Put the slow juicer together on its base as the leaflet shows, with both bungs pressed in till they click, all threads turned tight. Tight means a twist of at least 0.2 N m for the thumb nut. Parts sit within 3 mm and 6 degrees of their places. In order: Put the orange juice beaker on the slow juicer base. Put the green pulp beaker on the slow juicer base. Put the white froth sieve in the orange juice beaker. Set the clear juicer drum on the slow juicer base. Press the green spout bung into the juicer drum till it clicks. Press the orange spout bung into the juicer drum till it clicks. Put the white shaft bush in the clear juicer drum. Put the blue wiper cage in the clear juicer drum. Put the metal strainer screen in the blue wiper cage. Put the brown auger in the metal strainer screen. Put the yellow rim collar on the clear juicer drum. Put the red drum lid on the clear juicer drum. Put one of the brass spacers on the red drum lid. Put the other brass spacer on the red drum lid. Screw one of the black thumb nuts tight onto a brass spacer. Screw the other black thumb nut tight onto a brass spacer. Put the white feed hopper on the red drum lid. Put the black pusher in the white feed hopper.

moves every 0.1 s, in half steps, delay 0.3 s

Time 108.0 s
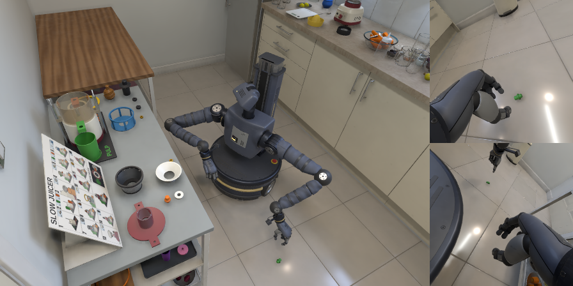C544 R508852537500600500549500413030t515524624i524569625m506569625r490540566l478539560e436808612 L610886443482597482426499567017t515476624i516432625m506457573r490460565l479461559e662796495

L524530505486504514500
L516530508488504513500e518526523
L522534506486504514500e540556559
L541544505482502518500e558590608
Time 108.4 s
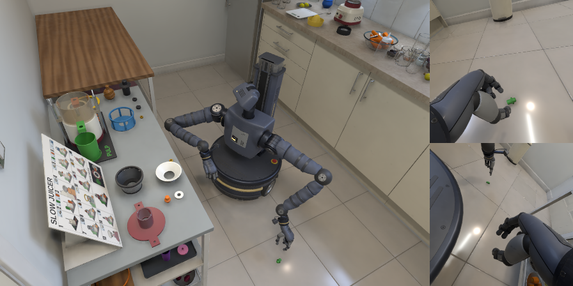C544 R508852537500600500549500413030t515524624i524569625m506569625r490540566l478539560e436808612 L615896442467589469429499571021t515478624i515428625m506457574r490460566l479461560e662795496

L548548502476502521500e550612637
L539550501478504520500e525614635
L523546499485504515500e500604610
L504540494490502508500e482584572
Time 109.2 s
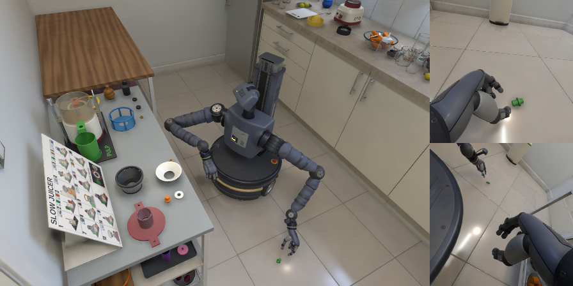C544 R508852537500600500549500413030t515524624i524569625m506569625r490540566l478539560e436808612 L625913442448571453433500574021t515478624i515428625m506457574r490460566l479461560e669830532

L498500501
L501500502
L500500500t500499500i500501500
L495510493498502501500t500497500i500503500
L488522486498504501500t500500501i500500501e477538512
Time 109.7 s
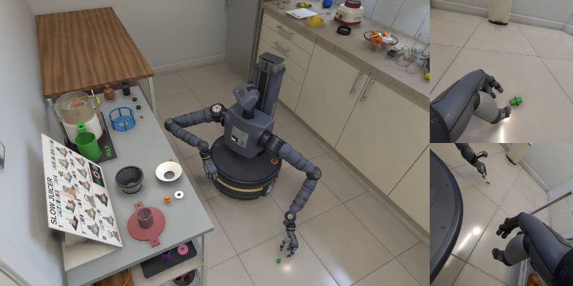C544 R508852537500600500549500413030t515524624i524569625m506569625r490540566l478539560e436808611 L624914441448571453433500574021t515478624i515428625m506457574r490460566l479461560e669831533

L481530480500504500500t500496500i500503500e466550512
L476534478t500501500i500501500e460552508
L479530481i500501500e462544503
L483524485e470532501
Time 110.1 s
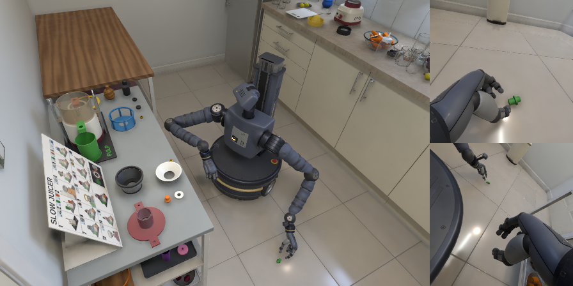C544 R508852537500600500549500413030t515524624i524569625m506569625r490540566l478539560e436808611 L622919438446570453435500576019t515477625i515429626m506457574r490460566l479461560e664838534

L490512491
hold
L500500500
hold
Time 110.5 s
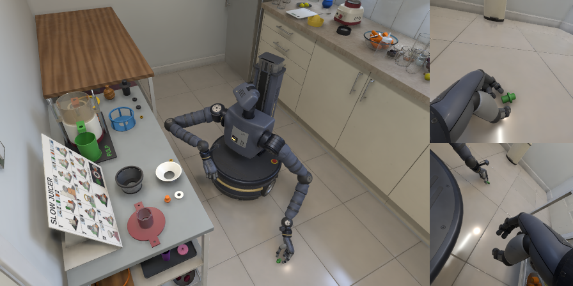C544 R508852537500600500549500413030t515524624i524569625m506569625r490540566l478539560e436808612 L618924435446570454435500576019t515477624i515429626m506457574r490460566l479461560e658846534

Lt500499500i500503500
Lt500495500i500506500
Li500506499
Lt500496500i500507499
Lt500496500i500506500
Lt500496500i500504500
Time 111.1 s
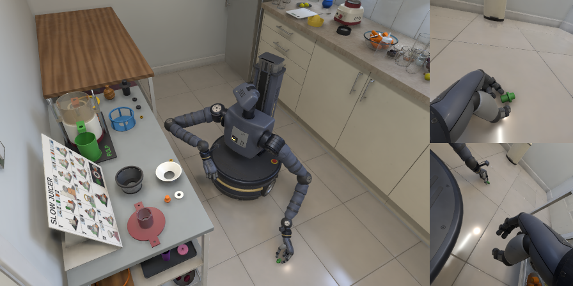C544 R508852537500600500549500413030t515524624i524569625m506569625r490540566l478539560e436808611 L618924435446571454435500576014t515474624i515434626m506457574r490460566l479461560e658846534

Lt500496500i500504500
Lt500496500i501505500
Lt500496500
Lt500496499i500503499
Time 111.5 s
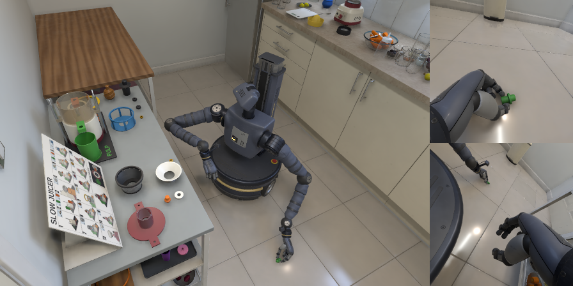C544 R508852537500600500549500413030t515524624i524569625m506569625r490540566l478539560e436808611 L618924435446571454435500576007t515470624i515439625m506457574r490460566l479461560e658846534

Lt501491497i501508496m500500497r500500498l500499498
Lt501486495i502513494r500500497l501500497
Lm500500497l501500497
L500490500t501486496i502513496m500500497r500500497l501499497
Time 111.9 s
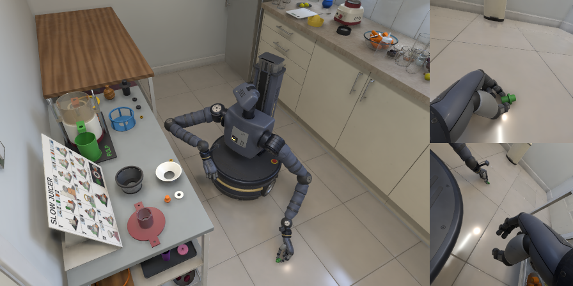C544 R508852537500600500549500413030t515524624i524569625m506569625r490540566l478539560e436808611 L618924435446571454435500576005t515469624i516441625m506457574r490460566l479461559e658846534

L500476500m500500497r500500497l501499497e510492509
L500466500499502498500m500500497e512490513
L498464501498504496500m500500497r500500497l500500498e513488512
L494458500495510489500
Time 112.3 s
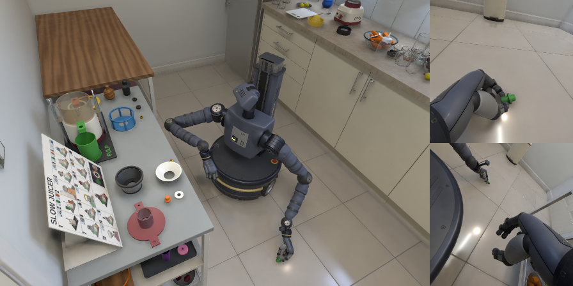C544 R508852537500600500549500413030t515524624i524569625m506569625r490540566l478539560e436808612 L618921435447571454435500576004t515468624i516441625m506456570r490460562l479460555e659845535

L488452503491514482500m500500497r500499497l500500498
L483452505488518477500
L477456507489522472500m500500497r500499498l500499498
L473460509489522472500
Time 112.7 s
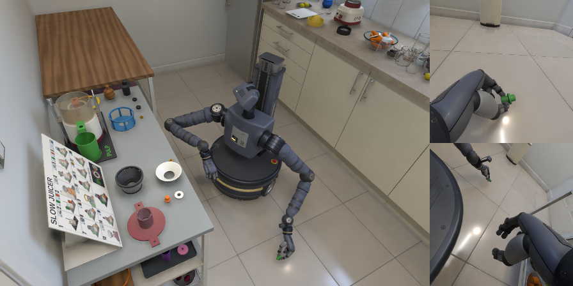C544 R508852537500600500549500413030t515524624i524569625m506569625r490540566l478539560e436808612 L617912435449573454440508580004t515468624i516441625m506456567r490459559l479460553e663840536

L472462510487522473500
L472466510487522473500m500499498r499499499l500499499e515474483
L472466510487522473500
L472468510489522472500
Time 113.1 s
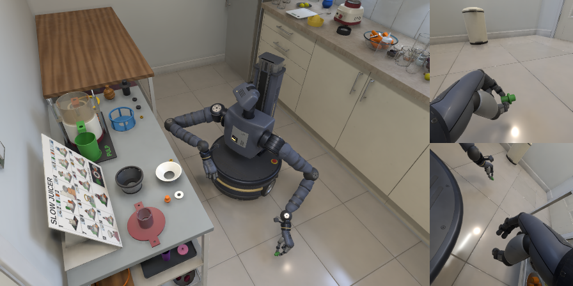C544 R508852537500600500549500413030t515524624i524569625m506569625r490540566l478539560e436808612 L612904437458579455458527587004t515468624i516441625m507456564r490459557l478459551e667835534

L472470510489520472500
L472472510487520473500
L472474510487522473500
L472474510489522472500e505470470
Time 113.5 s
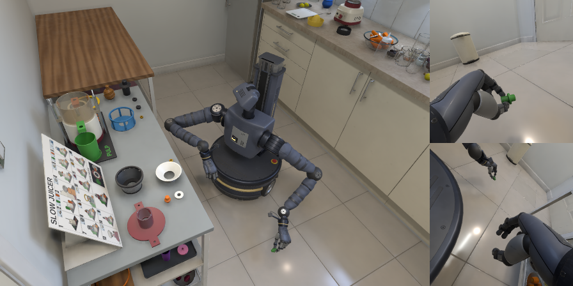C544 R508852537500600500549500413030t515524624i524569625m506569625r490540566l478539560e436808611 L606897439468583454479541589004t515468624i516441625m507455563r490458556l478458551e669829530

L472474510489522472500e505466465
L472474510489522472500
L470476510489522472500
L470474510487522473500
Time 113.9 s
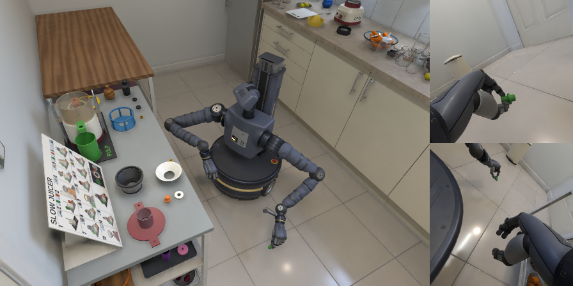C544 R508852537500600500549500413030t515524624i524569625m506569625r490540566l478539560e436808612 L600891441478584450504551586004t515468624i516441625m507455563r490458556l478458551e670823524

L470476510487522475500
L470476512489520474500
L469476513489522472500e493470462
L468478511489522472500e491472463
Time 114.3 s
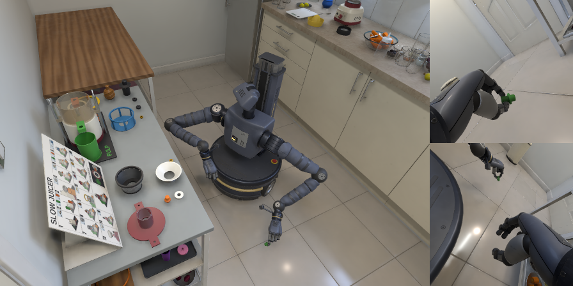C544 R508852537500600500549500413030t515524624i524569625m506569625r490540566l478539560e436808612 L594885443487583446529556578004t515468624i516441625m507455563r490458556l478458551e670818518

L468478511489522472500e488476466
L469478513487522473500e490478472
L467478514487522473500e489482472
L467478514489520472500
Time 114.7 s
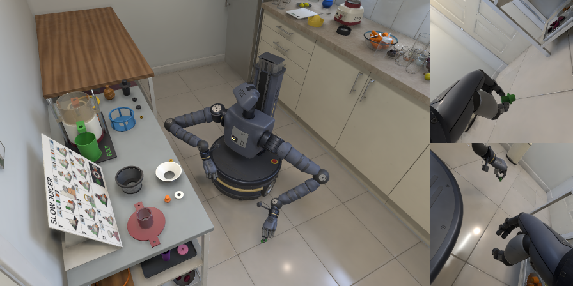C544 R508852537500600500549500413030t515524624i524569625m506569625r490540566l478539560e436808611 L587880446495580440553553566004t515468624i516441625m507455563r490458556l478458551e669812510

L467478514489520472500
L465480514489522472500
L465480514489522472500
L463478515489522472500
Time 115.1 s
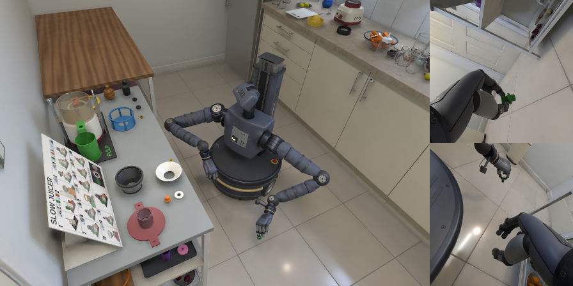C544 R508852537500600500549500413030t515524624i524569625m506569625r490540566l478539560e436808611 L580875449502574433573545552004t515468624i516441625m507455563r490458556l478458551e666809505

L463478515489522472500
L463478515487522473500
L462476518487522473500
L460474519489522472500
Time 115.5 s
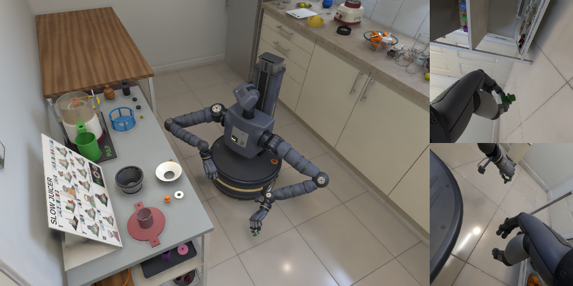C544 R508852537500600500549500413030t515524624i524569625m506569625r490540566l478539560e436808611 L572870452505567426588532535004t515468624i516441625m507455563r490458556l478458551e664810502

L460474519489522472500
L460472519489522472500
L458472519489520474500
L466474516490516480500
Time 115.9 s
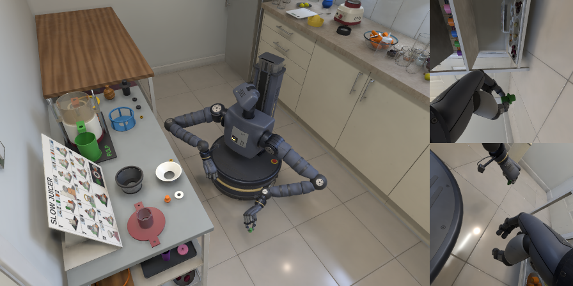C544 R508852537500600500549500413030t515524624i524569625m506569625r490540566l478539560e436808611 L564865455506559419597514517004t515468624i516441625m507455563r490458556l478458551e661813499

L475480513493512488500
L486488508497506493500
hold
hold
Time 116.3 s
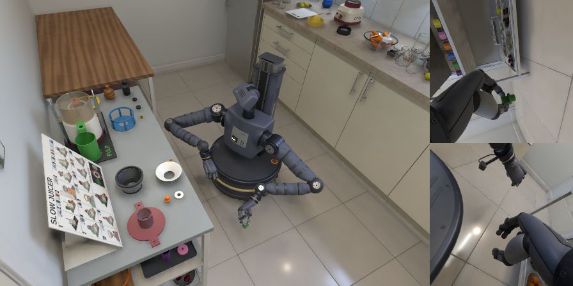C544 R508852537500600500549500413030t515524624i524569625m506569625r490540566l478539560e436808611 L556859459504552415600500505004t515468624i516441625m507455563r490458556l478458551e657817497

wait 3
R500496500 L500496500
R500488500e500488500 L500488500e499488498
R500482500e500478500 L500480500e499480498
R501476502e500474500 L500476500e498474501
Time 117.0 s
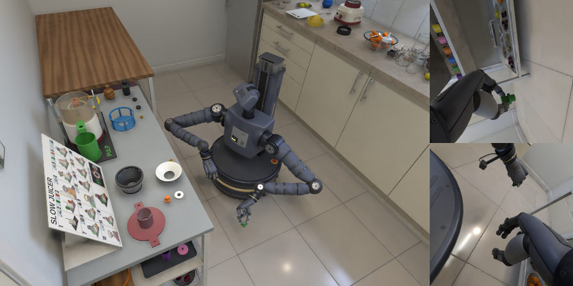C544 R508852537500600500549500413030t515524624i524569625m506569625r490540566l478539560e436808611 L555859459504552415600499504004t515468624i516441625m507455563r490458556l478458551e656818497

R500472500e500470500 L500472500e498470501
R500464500e500464500 L500464500e500464500
R500460500e500462500 L500460500e500462500
R500452500e499458498 L500452500t502487496r500499499e499458498
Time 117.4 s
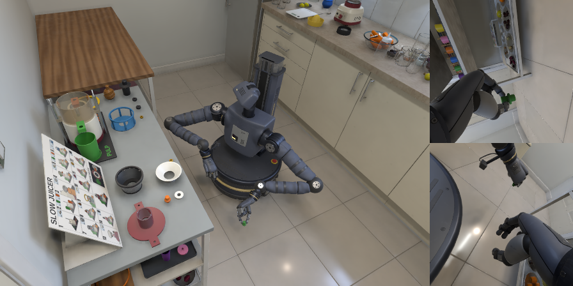C544 R508848537500600500549500413030t515524624i524569625m506569625r490540566l478539560e436802611 L555854459504552415600499504004t515468624i516441625m507455563r490458556l478458551e656812497

R500452500e499458498 L500452500e499456498
R500456500e500458500 L500456500e499458498
R500462500e500460500 L500462500e500460500
R500460500e500460500 L500460500e500460500
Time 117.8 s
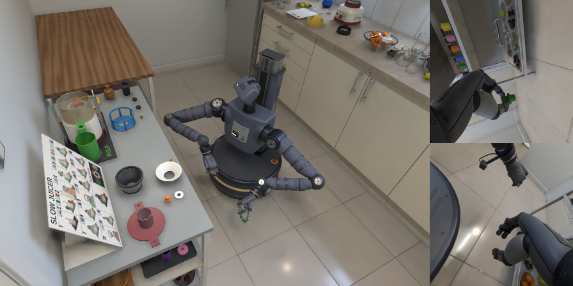C544 R508838537500600500549500413030t515524624i524569625m506569625r490540566l478539560e436793611 L555844459504552414600499504004t515468624i516441625m507455563r490457556l478458551e656803496

R500460500e500460500 L500458500e500460500
R500462500e500462500 L498462501e500462500
R500462500e500462500 L498462501e500462500
R500458500e500460500 L500458500e500460500
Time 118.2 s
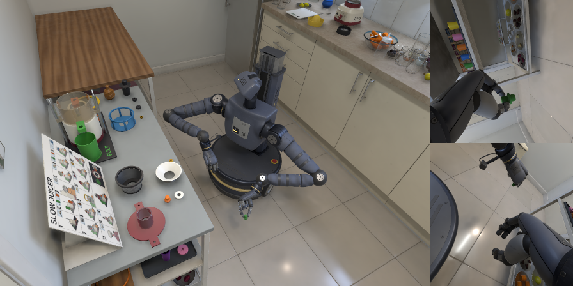C544 R508829537500600500549500413030t515524624i524569625m506569625r490540566l478539560e436784611 L555835459504552414600499504004t516468624i516441625m507455563r490457556l478458551e656794496

R500460500e500460500 L500460500e500460500
R500462500e500460500 L500462500e500460500
R500460500e500460500 L500460500e500460500
R500460500e500460500 L500460500e500460500
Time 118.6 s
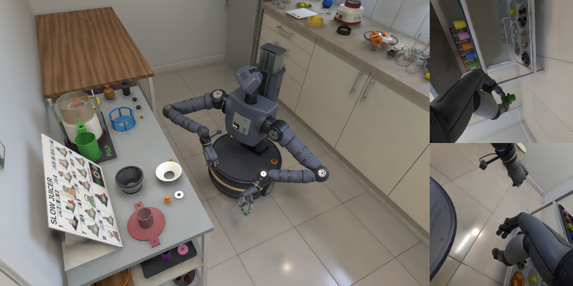C544 R508820537500600500549500413030t515524624i524569625m506569625r490540566l478539560e436775611 L555826459504552415600499504004t516468624i516441625m507455563r490457556l478458551e656785496

R500460500e500460500 L500460500e500460500
R500462500e500460500 L500460500e500460500
R500462500e500462500 L500460500e501462502
R500460500e500462500 L500462500e501462502
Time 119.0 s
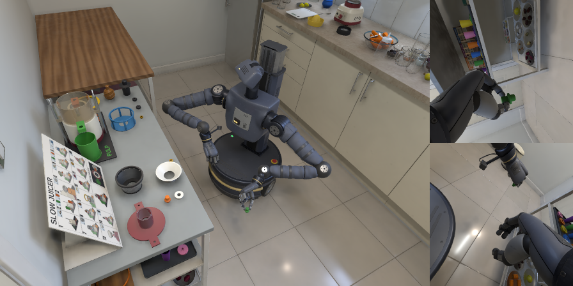C544 R508811537500600500549500413030t515524624i524569625m506569625r490540566l478539560e436766611 L555818459504552415600499504004t516468624i516441625m507455563r490457556l478458551e656777496

R500458500e500458500 L500458500e500458500
R500458500e500458500 L500458500e500456500
R500456500e500456500 L500456500e500456500
R500454500e500456500 L500454500e500456500
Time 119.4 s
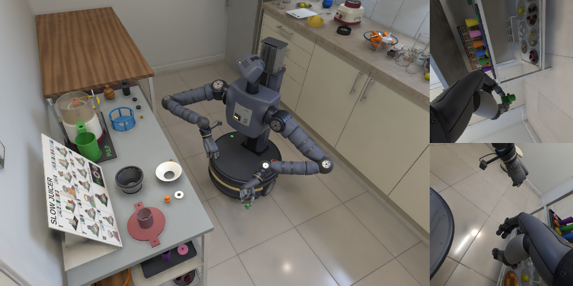C544 R508803537500600500549500413030t515524624i524569625m506569625r490540566l478539560e436758611 L555809459504552415600499504004t516468624i516441625m507455563r490457556l478458551e656768496

R501458502e500456500 L500456500e500458500
R501462502e500460500 L500462500e500460500
R500458500e500460500 L500460500e500460500
R500458500e500460500 L500458500e500458500
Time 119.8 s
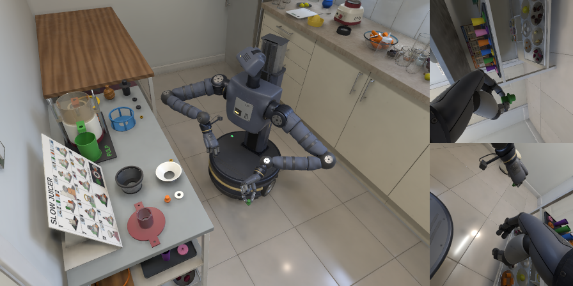C544 R508793537500600500549500413030t515524624i524569625m506569625r490540566l478539560e436748611 L555799459504552415600499504004t516468624i516441625m507455563r490457556l478458551e656758496

R500458500e500458500 L501458502e500458500
R500458500e500458500 L500458500e500458500
R500458500e500458500 L500458500e500458500
R500460500e500458500 L500458500e500458500
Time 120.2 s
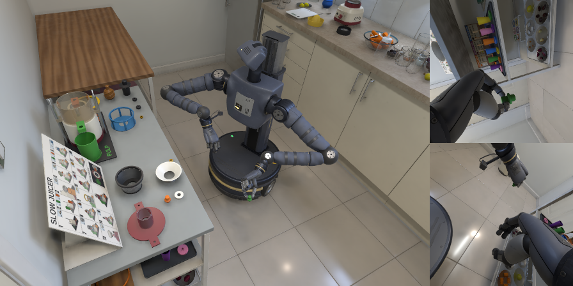C544 R509784537500600500549500413030t515524624i524569625m506569625r490540566l478539560e436739611 L555790459504552415600499504004t516468624i516441625m507455563r490457556l478458551e656749496

R500458500e500458500 L500458500e500458500
R500456500e500458500 L500456500e500458500
R500460500e500460500 L500460500e500460500
R500462500e500460500 L500462500e500460500
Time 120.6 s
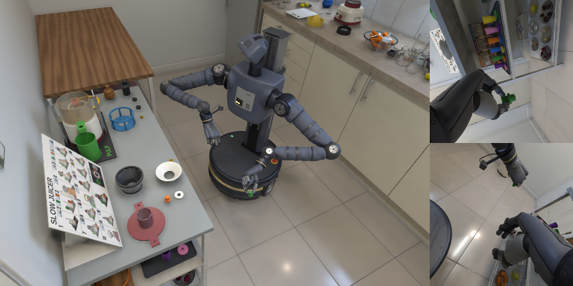C544 R509775537500600500549500413030t515524624i524569625m506569625r490540566l478539560e436730611 L555781459504552415600499504004t516468624i516441625m507455563r490457556l478458551e656740496

R500460500e500460500 L500460500e500460500
R500460500e500460500 L500458500e500460500
R500460500e500460500 L500460500e500460500
R500460500e500460500 L500462500e500460500
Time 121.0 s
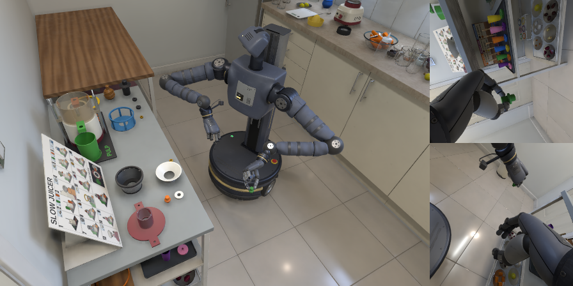C544 R509766537500600500549500413030t515524624i524569625m506569625r490540566l478539560e436721611 L555772459504552415600499504004t516468624i516441625m507455563r490457556l478458551e656731496

R500464500e501462502 L500464500e501462502
R500470500e501464502 L500470500e500466504
R500476500e501472502 L500476500e499474503
R500484500e501484502 L500484500e500482500
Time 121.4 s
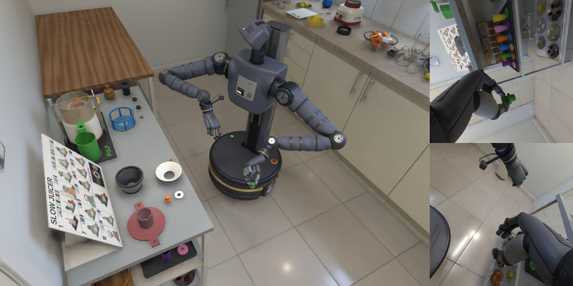C544 R509757537500600500549500413030t515524624i524569625m506569625r490540566l478539560e436712611 L555764459504552414600499504004t516468624i516441625m507455563r490457556l478458551e656722496

R500490500e500490500 L501490502
hold
hold
L500498500
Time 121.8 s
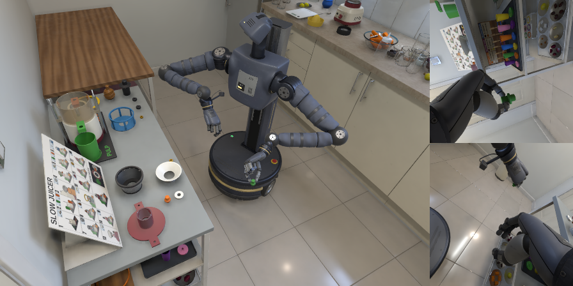C544 R509753537500600500549500413030t515524624i524569625m506569625r490540566l478539560e436708611 L555759459504552415600499504004t516468624i516441625m507455563r490457556l478458551e656718497

R500494500 L500494500
R500486500e500488500 L500486500e500490500
R500476500e500478500 L500476500e500478500
R501466502e501466502 L500466500e500466500
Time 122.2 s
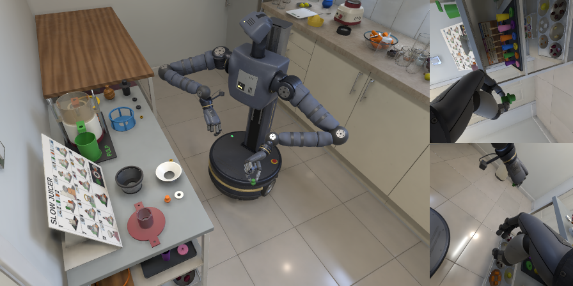C544 R509752537500600500549500413030t515524624i524569625m506569625r490540566l478539560e436707611 L555758459504552415600499504004t516468624i516441625m507455563r490457556l478458551e656717497

R501458502e500458500 L500458500e500458500
R500450500e500452500 L500450500e499452498
R500446500e499450498 L500444500e501450497
R500452500e500454500 L500450500e499454498
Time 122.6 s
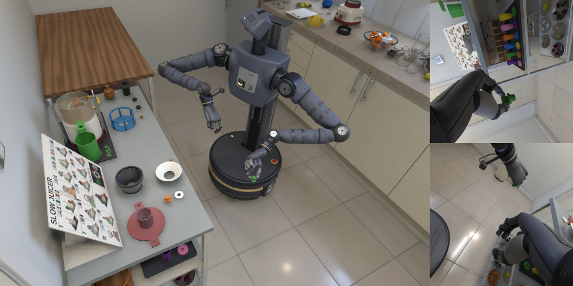C544 R509745537500600500549500413030t515524624i524569625m506569625r490540566l478539560e436700611 L555751459504552415600499504004t516468624i516441625m507455563r490457556l478458551e656711497

R500454500e500456500 L500454500e499456498
R500458500e500458500 L500460500e500460500
R500460500e500460500 L500460500e500460500
R500462500e500462500 L500462500t500488497i502514495e500460500
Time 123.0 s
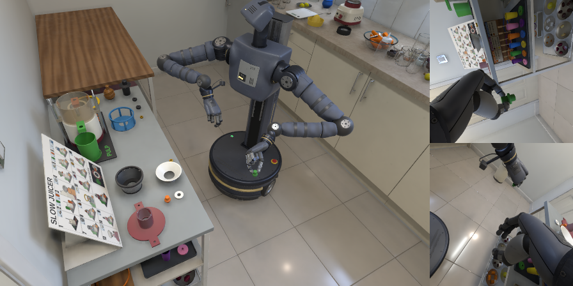C544 R509734537500600500549500413030t515524624i524569625m506569625r490540566l478539560e436690611 L555740459504552415600498504004t516468624i516441625m507455563r490457556l478458551e656700496

R500460500e500460500 L500458500e500460500
R500462500e500460500 L500460500e500462500
R500460500e500460500 L500460500t501487496e500462500
R500458500e500460500 L500460500e500460500
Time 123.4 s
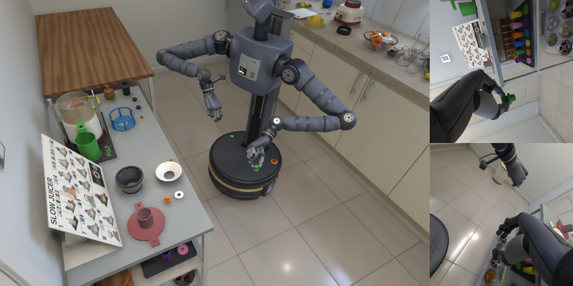C544 R509725537500600500549500413030t515524624i524569625m506569625r490540566l478539560e436681611 L555731459504552414600499504005t515468624i516442625m507455563r490457556l478458551e656691496

R500460500e501460502 L500460500e500460500
R501460502e501460502 L500458500e500458500
R498458501e501458502 L500458500e500458500
R498458501e500458500 L500460500e500458500
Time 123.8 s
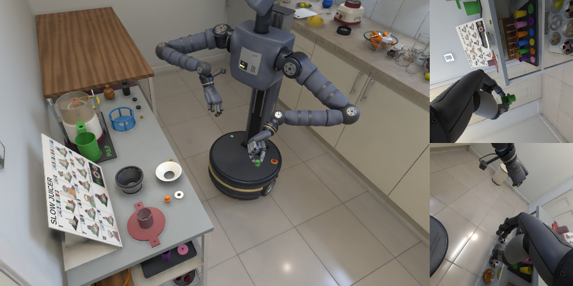C544 R509716537500600500549500413030t515524624i524569625m506569625r490540566l478539560e436672611 L555723459504552415600499504005t515468624i516442625m507455563r490457556l478458551e656683496

R500460500e500460500 L501462502e500460500
R500464500e500462500 L500462500e500462500
R500470500e501466502 L500468500e499466503
R500480500e501474502 L500480500e499476503
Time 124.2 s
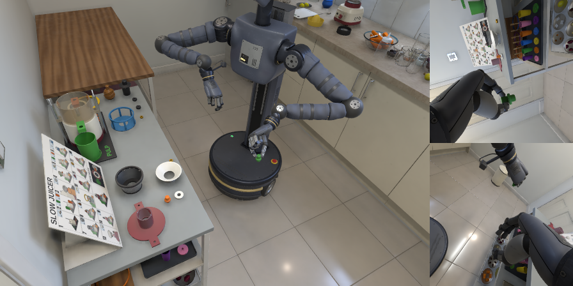C544 R508707537500600500549500413030t515524624i524569625m506569625r490540566l478539560e436663611 L555714459504552414600499504005t515468624i516442625m507455563r490457556l478458551e656673496

L500492500
R500498500 L500498500
hold
hold
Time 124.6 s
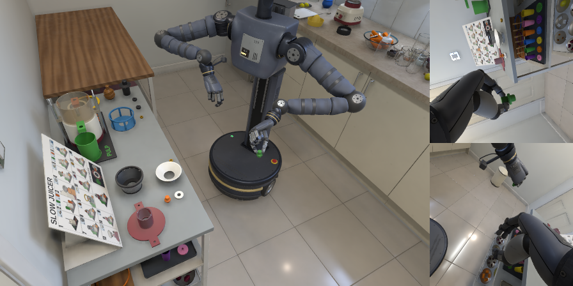C544 R508703537500600500549500413030t515524624i524569625m506569625r490540566l478539560e436658611 L555709459504552415600499504005t515468624i516442625m507455563r490457556l478458551e656668497

hold
B502500499
B509500497
B520500493
B532500490
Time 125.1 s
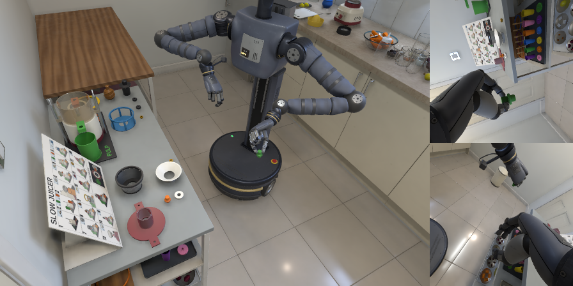C544 R508703537500600500549500413030t515524624i524569625m506569625r490540566l478539560e436658611 L555709459504552415600499504005t515468624i516442625m507455563r490457556l478458551e656668496

B542499487
B550499484
B557499483
B562499483
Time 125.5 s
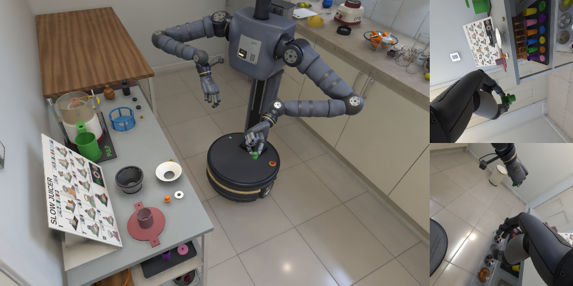C544 R501703531500600500547500412030t515524624i524569625m506569625r490540566l478539560e428658605 L546709452502552414600499502005t515468624i516442625m507455563r490457556l478458551e645668484

B565499481
Lt502487496i502513495 B565499480
L498500501 B564499480
L499498503 B562499481
